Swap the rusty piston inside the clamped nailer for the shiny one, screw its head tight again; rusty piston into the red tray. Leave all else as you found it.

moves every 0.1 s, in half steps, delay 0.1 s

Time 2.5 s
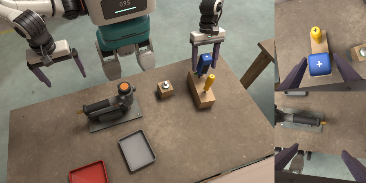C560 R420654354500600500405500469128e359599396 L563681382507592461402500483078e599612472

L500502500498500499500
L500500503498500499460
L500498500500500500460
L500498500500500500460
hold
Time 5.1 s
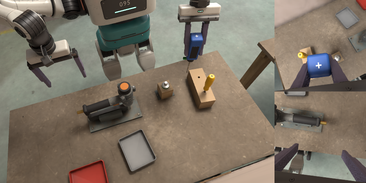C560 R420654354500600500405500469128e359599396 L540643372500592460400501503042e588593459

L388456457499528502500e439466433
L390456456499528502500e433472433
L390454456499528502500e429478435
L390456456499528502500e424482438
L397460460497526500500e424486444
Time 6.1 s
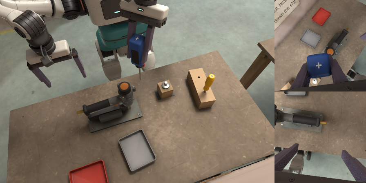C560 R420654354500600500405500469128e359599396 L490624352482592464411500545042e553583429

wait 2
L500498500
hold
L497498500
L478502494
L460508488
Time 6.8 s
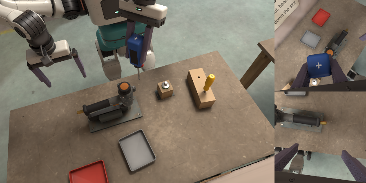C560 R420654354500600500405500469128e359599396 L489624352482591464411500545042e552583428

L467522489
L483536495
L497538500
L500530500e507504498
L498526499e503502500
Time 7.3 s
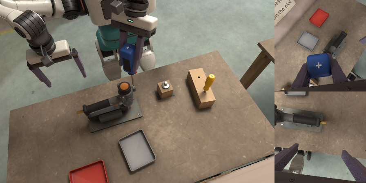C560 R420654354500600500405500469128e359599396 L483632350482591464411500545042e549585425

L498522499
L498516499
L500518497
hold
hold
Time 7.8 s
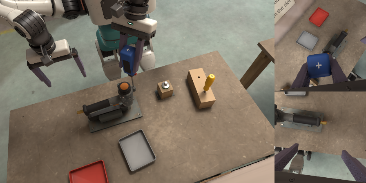C560 R420654354500600500405500469128e359599396 L483634350482591464411500545042e549585425

hold
hold
hold
hold
hold
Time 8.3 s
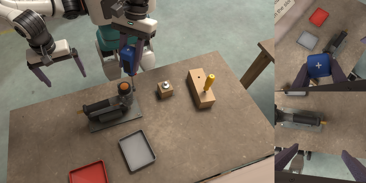C560 R420654354500600500405500469128e359599396 L483633350482591464411500545042e549585425

hold
hold
hold
hold
hold
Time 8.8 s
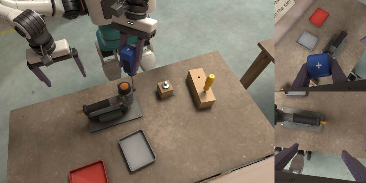C560 R420654354500600500405500469128e359599396 L483633350482591464411500545042e549585425

hold
hold
hold
L500520497
hold
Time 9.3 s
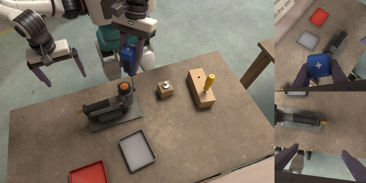C560 R420653354500600500405500469128e359599396 L483633350482591463411500545042e549585425

hold
hold
hold
hold
hold
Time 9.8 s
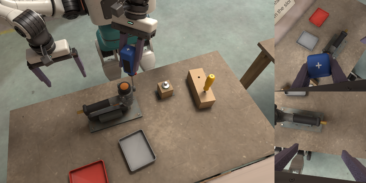C560 R420653354500600500405500469128e359599396 L483633350482591463411500545042e549585425

hold
hold
hold
hold
L500514497
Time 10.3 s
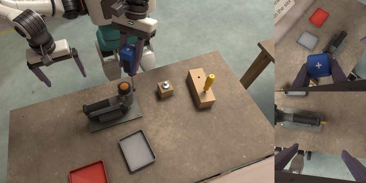C560 R420653354500600500405500469128e359599396 L483633350482591463411500545042e549585425

L500492497
L500468494
L500460476
L497474458
L481492449
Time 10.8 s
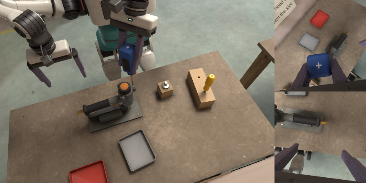C560 R420654354500600500405500469128e359599396 L483628348482591464411500545042e546585424

L463498454
L452502473498500499500e439504484
L453508490
L472520499
L490532499
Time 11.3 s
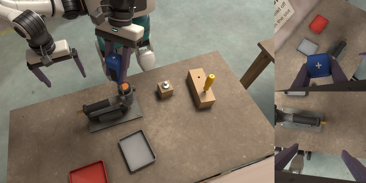C560 R420654354500600500405500469128e359599396 L473628338482592464411500545042e532587418

L500532497
L498526499
L498518499
hold
hold
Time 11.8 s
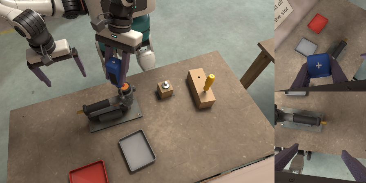C560 R420653354500600500405500469128e359599396 L472634338482592464411500545042e533589417

hold
hold
hold
hold
hold
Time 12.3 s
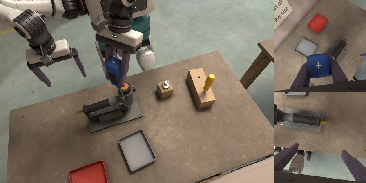C560 R420654354500600500405500469128e359599396 L472633338482592464411500545042e533589417

hold
hold
hold
hold
hold
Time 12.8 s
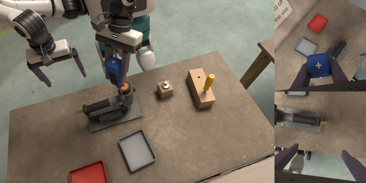C560 R420653354500600500405500469128e359599396 L472633338482591464411500545042e533589417

hold
hold
hold
hold
hold
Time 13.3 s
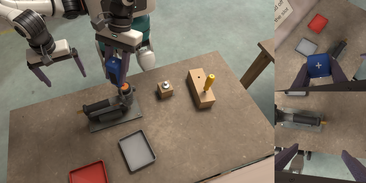C560 R420653354500600500405500469128e359599396 L472633338482591464411500545042e533589417

hold
hold
hold
L498518499
hold
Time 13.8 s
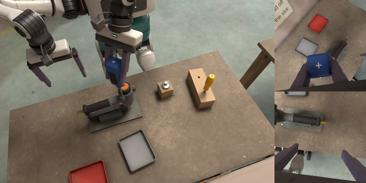C560 R420653354500600500405500469128e359599396 L472633338482591464411500545042e533589417

hold
hold
L498518496
hold
hold
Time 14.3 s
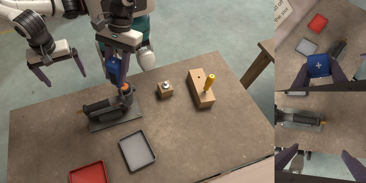C560 R420653354500600500405500469128e359599396 L472633338482591464411500545042e533589417

hold
hold
L498520496
hold
L498522496
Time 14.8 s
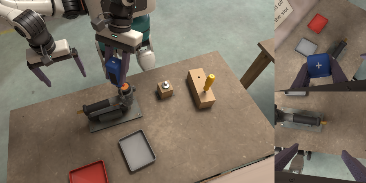C560 R420653354500600500405500469128e359599396 L472633338482592464411500545042e533589417

hold
hold
hold
L500496497
L497474500
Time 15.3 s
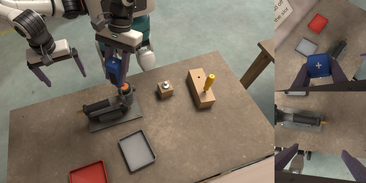C560 R420653354500600500405500469128e359599396 L472633338482592464411500545042e533589417

L488462508
L476468519e478482513
L464482529e482480514
L461494538e492482515
L482498551e521478519
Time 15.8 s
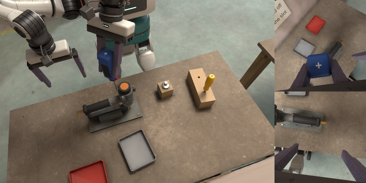C560 R420654354500600500405500469128e359599396 L466627343482592464411500545042e529586419

L509500556e547478523
L520508544e546486517
L513522525e532498509
L505528510e517504502
L500528503e508506497
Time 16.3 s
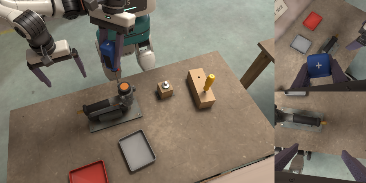C560 R420654354500600500405500469128e359599396 L467631353482591464411500545042e537582423

L501524498e505506494
L500522497e504506495
L500518497
hold
L498518496
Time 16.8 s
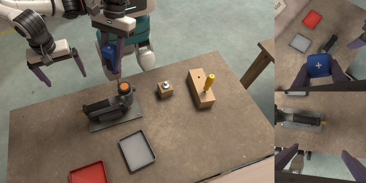C560 R420653354500600500405500469128e359599396 L467634353482591464411500545042e538583423

hold
hold
hold
hold
hold
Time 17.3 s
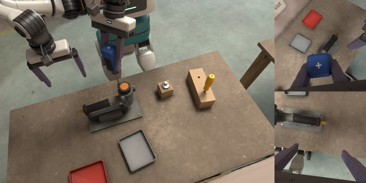C560 R420654354500600500405500469128e359599396 L467634353482592464411500545042e538583423

hold
hold
hold
hold
hold
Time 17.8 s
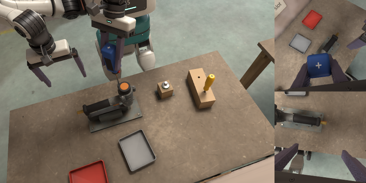C560 R420653354500600500405500469128e359599396 L467633353482591464411500545042e538583423

hold
hold
hold
hold
hold
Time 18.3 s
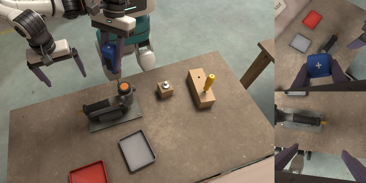C560 R420653354500600500405500469128e359599396 L467633353482591464411500545042e538583423

L498520496
hold
hold
hold
hold
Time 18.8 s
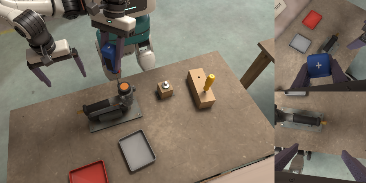C560 R420653354500600500405500469128e359599396 L467633353482591464411500545042e538583423

hold
hold
hold
hold
hold
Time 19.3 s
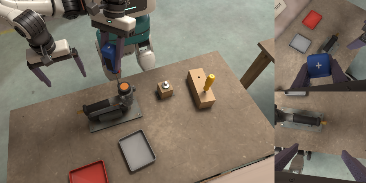C560 R420653354500600500405500469128e359599396 L467633353482591464411500545042e538583423

L500516497
L500504497
L500486500
L503458503
R506498500500502500485 L513438506
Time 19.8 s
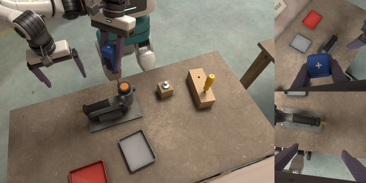C560 R420654353500600500405500469128e359599396 L467631353482592464411500545042e538583423

R535500499500510500500 L536450513500504500500
R571502496500518500466 L562472520500506500500e557490526
R603502492500526500500 L592498528500508500500e590498534
R624502492500534500460 L611514537500510500500e612514540
R633504492500536500476 L620526539502510501500e615526545
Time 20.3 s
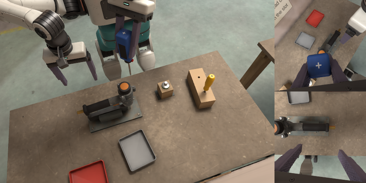C560 R433654353500600500402500482107e369593391 L480623357480591464413500549042e549581428

R633504492498534499492 L620528539503510500500e605534550
R623502494498532499500 L617532539501510498500e597540553
R610502493500530497500 L616534538501510498500e590546558
R585502495500524497500 L614540537501510498500e583550560
R555502495498516499500 L611544537501510498500e575554563
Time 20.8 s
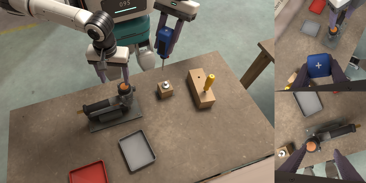C560 R470655350499600501401499516080e400585383 L516633369476591467419500558042e578591443

R527500497 L609548537501510498500e565558565
R508500499 L609550537501508498500e557560569
L601548533501508498500e545554564
L588542530501508498500e533546556
L568532523501506498500e521534540
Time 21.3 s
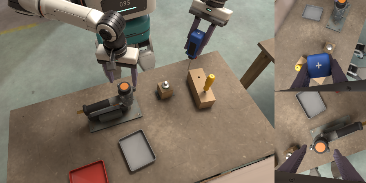C560 R476655350500600500402500520080e408585382 L545646379474591469424500565042e596607461

L545520516e513522528
L523508507e505510512
L506500502500500500500e502502504
hold
hold
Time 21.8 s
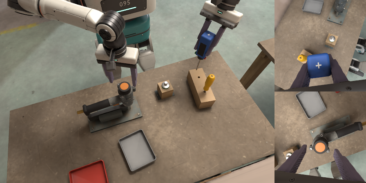C560 R475654350500600500402500520080e408585382 L554650382473592470425500567042e599613468

R500530500
R500556500
R498560499
R498546499
R500524500
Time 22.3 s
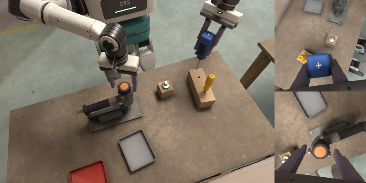C560 R475664350500600500402500520080e407588380 L554650382473592470425500567042e599612468

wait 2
R500500500500500500460
R500500500500500500460
R500500500500500500460
hold
R502500501500500500460
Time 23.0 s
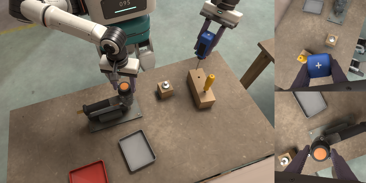C560 R475667350500600500402500520063e407589379 L554650382473592470425500567042e599612468

R502500501500500500490
R500498500500500500490
R500492500500500500490
R500486500e501492508
R499488502e502492507
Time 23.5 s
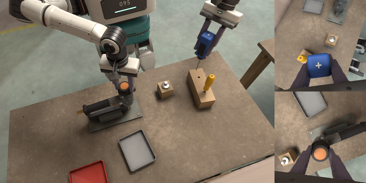C560 R476666350500600500402500520048e407589379 L554650382473592470425500567042e599612468

Re500496503 L500498500
R500498500
hold
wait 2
R500476500
R499452502
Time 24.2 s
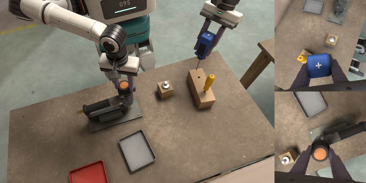C560 R476665350500600500402500520048e407588380 L554651382473592470425500567042e599613468

R498440511
R496442523
R490460550e480472525
R484486579e466472529
R481510598e462478528
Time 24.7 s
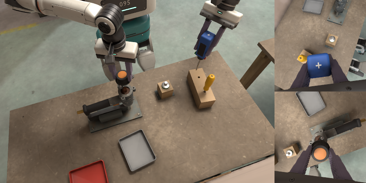C560 R475652354500600500402500520048e405582384 L554651382473592470425500567042e599613468

R487532603e469484523
R500566585e492494506
R512596559e518506489
R521616534e538520475
R527620521e552528468
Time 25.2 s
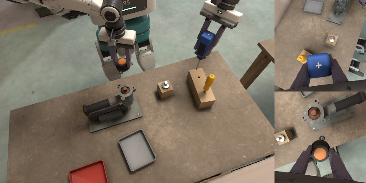C560 R473665379499600499402500520048e401579388 L554650382473592470425500567042e599613468

R528614514e557530468
R525606511e559530472
R519594509e552530477
R515580508e544530483
R509568505e536528486
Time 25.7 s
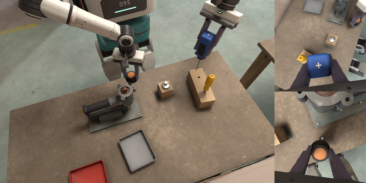C560 R480696383499600500402499520048e417588380 L554650382473592470425500567042e599612468

R504558501e529524488
R501544498e522518490
R498534499
R500522500
R500514500
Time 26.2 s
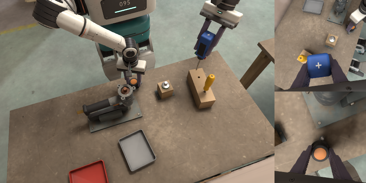C560 R481711384500600500402500520048e425594377 L554650382473592470425500567042e599612468

R500512500
R499512502
hold
hold
R500500500
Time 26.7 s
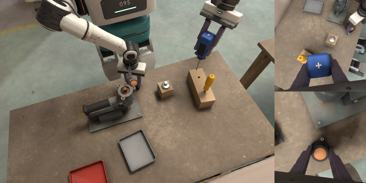C560 R481714384500600500402500520048e426596376 L554651382473592470425500567042e599613468

R500500500500500500490
R500500500500500500490
R500500500500500500490
hold
hold
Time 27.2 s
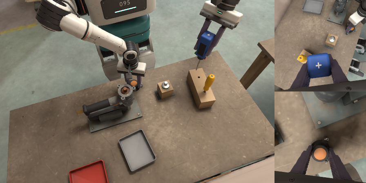C560 R481714384500600500402500520047e426596376 L554651382473592470425500567042e599613468

hold
hold
R500500500500500500523
hold
hold
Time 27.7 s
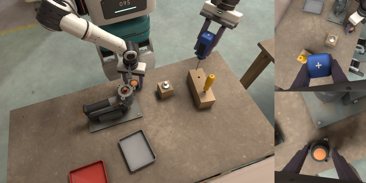C560 R481714384500600500402500520070e426596376 L554651382473592470425500567042e599613468

hold
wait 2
R500468500
R500434497500500500497
R502414491503504500500
R505404483506508500500e453472514
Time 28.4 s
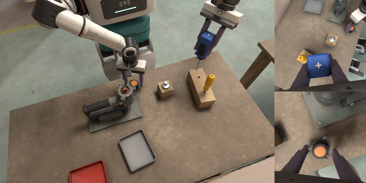C560 R481710383500600500402500520070e423593378 L554651382473592470425500567042e599613468

R508392467510512498500e451476513
R511382457513516498485e457484510
R512380450514518496500e468490506
R511382445515520495493e478494504
R497392434517526493500e477502499
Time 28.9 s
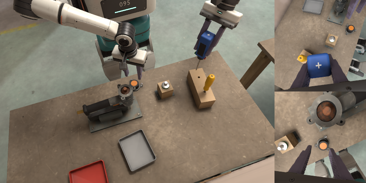C560 R483680375502600507405500531052e411587381 L554651382473592470425500567042e599613468

R484410422521534492497e475512492
R465444416525538487500e465524485
R454478416523538486500
R458500433516530488500
R469508457509520492500
